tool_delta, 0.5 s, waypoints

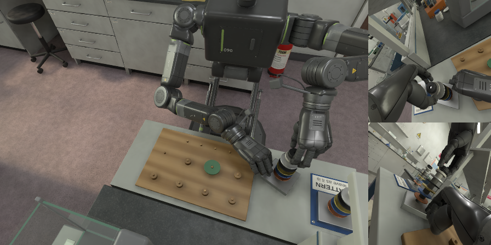R 230 689 327, 38 77 -51, 46 -63 -62, 0, tips 21 44 80, 17 49 124, 6 43 74, -10 40 66, -22 39 60. L 276 560 325, 0 100 1, 15 -1 99, 38, tips 15 -20 124, 24 -74 125, 6 -73 125, -10 -40 65, -22 -39 59. Base. Camera 1513, -4 78 62, 100 5 0

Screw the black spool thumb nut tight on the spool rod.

R497489512503500501500t501500500i502488495m500500500r500500500l500500500 L501499500500500419475t500496499i499507500m500507500r500500501l500500500 B500500500
